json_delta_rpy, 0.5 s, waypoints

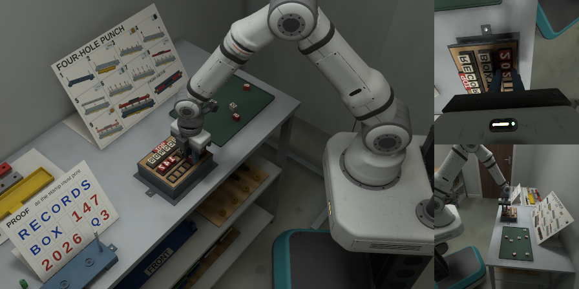R 554 -51 842, 1 -1 -100, -81 59 -1, 21. Base. Camera 440 863 1948, 3 -66 -75, -100 -5 1

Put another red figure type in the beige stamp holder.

{"arm": {"position": {"x": 0.1, "y": -0.1, "z": -0.6}, "rotation": {"roll": 0.1, "pitch": -0.1, "yaw": 0.0}, "grip": 0.33}, "base": {"forward": -0.3, "left": 0.0, "turn_left": 0.0}}
